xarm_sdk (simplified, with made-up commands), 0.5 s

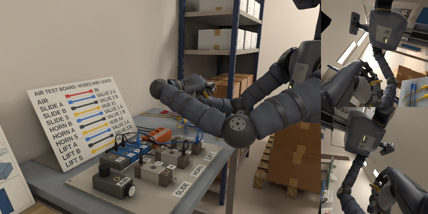R 442 -24 1052, -14 99 -2, -76 -9 64, 0, tips 18 35 106, 19 55 107, 6 45 63, -10 43 56, -22 41 51. L 451 -15 1056, -35 -77 -53, 76 9 -64, 12, tips 18 -28 107, 17 -67 108, 6 -44 74, -10 -41 66, -21 -39 59. Base. Camera 448 938 1251, 18 -95 -25, -98 -19 0
right.set_servo_cartesian([441.9, -24.1, 1051.7, 92.1, 49.9, -170.5])
right.set_gripper_position(0)
right.move_thumb(17.7, 35.2, 105.8)
right.move_index(19.0, 55.4, 107.2)
right.move_middle(6.3, 44.5, 62.7)
right.move_ring(-10.0, 43.1, 56.2)
right.move_little(-21.8, 41.4, 51.2)
left.set_servo_cartesian([451.0, -14.9, 1055.8, -129.6, 33.9, 131.0])
left.set_gripper_position(110)
left.move_thumb(17.6, -27.8, 106.7)
left.move_index(17.5, -66.9, 107.6)
left.move_middle(5.9, -43.5, 74.1)
left.move_ring(-10.2, -40.7, 66.0)
left.move_little(-21.1, -39.3, 59.3)
base.move(0.0, 0.0, 0.0)

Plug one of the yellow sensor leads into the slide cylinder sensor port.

right.set_servo_cartesian([442.1, -24.2, 1051.7, 92.1, 49.9, -170.5])
right.move_thumb(20.5, 53.6, 96.3)
right.move_index(23.0, 36.6, 92.4)
right.move_middle(6.3, 44.6, 62.6)
right.move_ring(-10.2, 42.6, 55.7)
right.move_little(-21.2, 41.0, 51.6)
left.set_servo_cartesian([448.8, -42.8, 1057.1, -129.8, 33.9, 130.8])
left.move_thumb(17.4, -27.9, 106.2)
left.move_index(17.4, -66.8, 108.4)
left.move_middle(5.9, -43.6, 74.1)
left.move_ring(-10.2, -40.7, 66.1)
left.move_little(-21.5, -39.4, 58.5)
